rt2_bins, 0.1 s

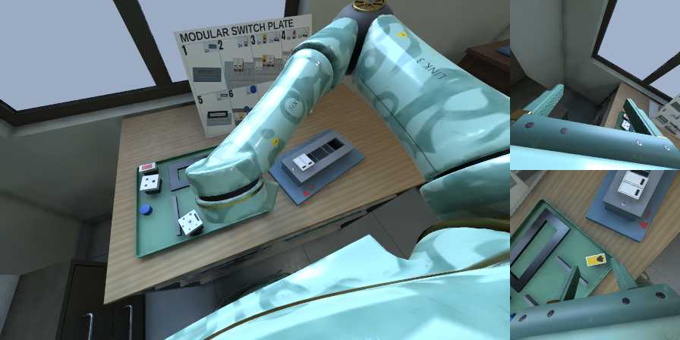R 368 -88 830, 30 -25 -92, -64 -77 0, 57. L 386 428 1150, 81 18 -56, 27 -96 9, 110. Base. Head -23 57. Camera 209 -27 1189, 50 -21 -84, -39 -92 0

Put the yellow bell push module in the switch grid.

0 129 127 121 128 128 128 123 128 128 128 128 128 128 0 128 128 128 128 128
